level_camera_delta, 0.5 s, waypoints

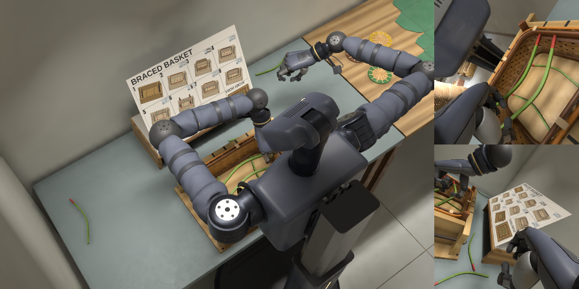R 247 1447 1138, -30 95 -6, -93 -31 -18, 9, tips 17 30 107, 18 64 108, 7 44 74, -10 40 66, -21 39 60. L 158 1498 875, 10 98 19, -30 -15 94, 8, tips 17 -30 107, 18 -64 108, 7 -43 74, -10 -40 66, -22 -39 59. Base. Camera 2410, 0 86 52, 100 0 0

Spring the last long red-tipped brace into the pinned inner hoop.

R500501500500500500499t500500500i500500500m500500500r500500499l500500500 L434474449483456502501t500500500i500500500m500500500r500500500l500500500 B500500500
